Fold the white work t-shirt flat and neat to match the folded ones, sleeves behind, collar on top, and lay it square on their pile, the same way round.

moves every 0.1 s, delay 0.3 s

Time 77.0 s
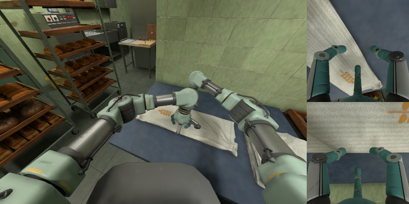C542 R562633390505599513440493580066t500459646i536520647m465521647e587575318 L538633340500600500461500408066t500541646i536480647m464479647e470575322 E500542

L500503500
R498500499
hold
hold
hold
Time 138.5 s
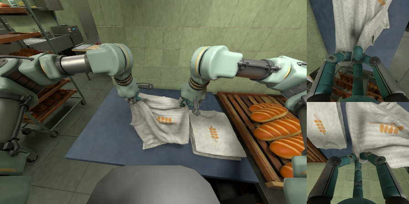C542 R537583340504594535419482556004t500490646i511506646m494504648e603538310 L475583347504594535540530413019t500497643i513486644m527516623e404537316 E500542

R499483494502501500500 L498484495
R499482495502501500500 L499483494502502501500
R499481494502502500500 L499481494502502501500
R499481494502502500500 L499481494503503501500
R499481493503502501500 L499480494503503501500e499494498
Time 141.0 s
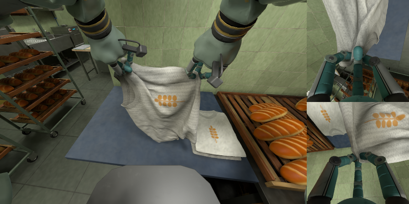C542 R535539330505585553427467560004t500490646i511506646m494504648e600503294 L473539338506585553517551416019t500497643i512485644m527516623e402508303 E500542

R499483496503502501500 L499483496502502501500e502496498
R499484496 L499484496502502501500e503497499
R500484496502501501500 L499485496502502501500
R500486496502501500500 L500486497502501501500
R500487497502501500500 L500487497502501501500
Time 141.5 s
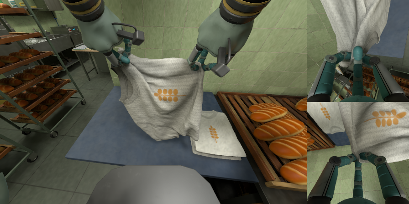C542 R535532330506583555429465561004t500490646i511506646m494504648e599499291 L472532336506583555514554417019t500497643i512485644m527516623e402505300 E500542

R500491497
L499495498
hold
hold
hold
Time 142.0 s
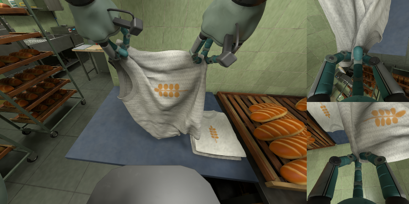C542 R535527329506582557429463561004t500490646i511506646m494504648e599496288 L472527336506582557512556418019t500498643i512486644m527516623e403502299 E500542

hold
hold
hold
hold
hold
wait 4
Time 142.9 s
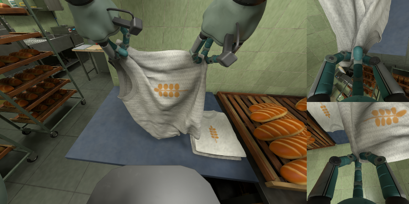C542 R535527329506582557429463561004t500490646i511506646m494504648e599496288 L472527336506582557512556418019t500497643i512485644m527516623e403502299 E500542

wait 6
R497502495499500500500 L497502494499500500500
R494505491497500500500 L494505491497500500500
R491508488496500501500 L492508488496500500500
R490509487496500501500 L491509488495500501500
R491510488496500500500 L491510488496500501500
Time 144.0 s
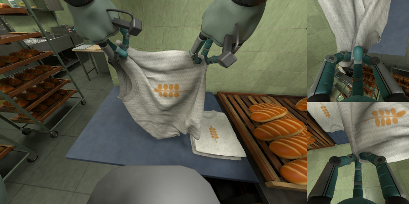C542 R534528328506582556429464561004t500490646i511506646m494504648e598496288 L471528335506582556512555418019t500497643i512485644m527516623e402502298 E500542

R492511489496500500500 L491511489496500500500
R492512490496500500500e494503509 L491512490496500500500
R492513491496500501500 L491513491496500500500
R492514493496500501500 L492513492496500501500
R492515494496500501500 L492514494497500501500e493512504
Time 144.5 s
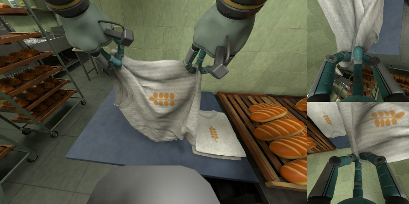C542 R530534323505586550430468563004t500490646i511506646m494504648e596495290 L467534330506586550511549414019t500498643i512486644m527516623e397504296 E500542

R492517495497500500500 L491516495497500501500
R491518495497500500500 L490518496497500500500
R491520496 L491520496
R492520497498500500500 L492520497498500500500
R496518499 L495518499
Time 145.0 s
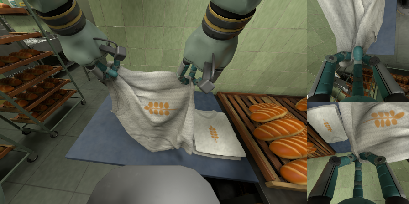C542 R526542320505589545430471565004t500490646i511506646m494504648e593497294 L463541327505589545511545411019t500498643i512486644m527516623e393508297 E500542

R499515502 L498514502
R501512508e500515513 L501512508
R502510514501500500500e501518515 L502510514501500500500
R503509521502500500500 L503510521502500500500
R504509525 L503509525e505519516
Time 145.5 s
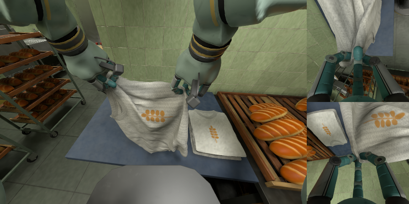C542 R524549321505590544430472566004t500490646i511506646m494504648e591499297 L461549328505590544511543410019t500497643i512485644m527516623e391513298 E500542

R504509527502500500500 L503509526502500500500e506521517
R504509525502500500500 L503509525502500500500
R503511522502500500500 L503511523503499500500
R503512520502501500500 L503512520
R502514518502501500500 L502514518502500500500
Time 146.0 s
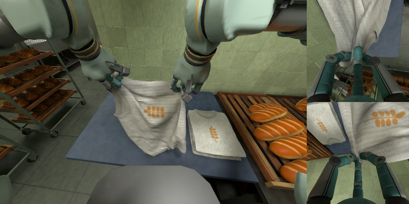C542 R525555333505589546430470565004t500490646i511506646m494504648e592509304 L462555340505589546511545411018t500498643i512486644m527516623e393522304 E500542

R502515518502500500500 L502515518502500499500
R502517518502500500500 L502516518
R503517518502500500500 L502517518502499499500
R503518518502501500500e500527512 L502518518e505526511
R503518517502501500500 L503519517502499500500
